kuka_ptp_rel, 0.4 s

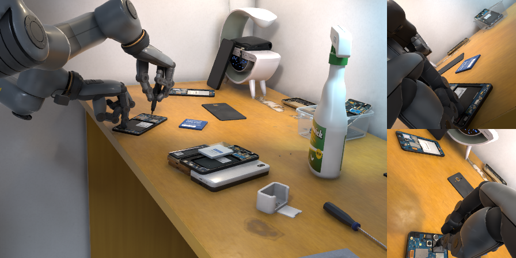R joints 9 22 -36 98 -5 -64 50, 555 -143 63, 1 0 -100, 100 -8 1, 0, tips 17 39 122, 24 53 124, 6 56 124, -14 43 56. L joints 10 1 -66 65 -66 -46 97, 464 -154 16, 46 -13 -88, -85 23 -48, 0, tips 23 -44 81, 23 -38 119, 6 -44 75, -13 -40 67. Torso joints 722. Base. Camera -174 -1048 377, 65 68 -32, 73 -68 4

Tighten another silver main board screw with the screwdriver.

; hold
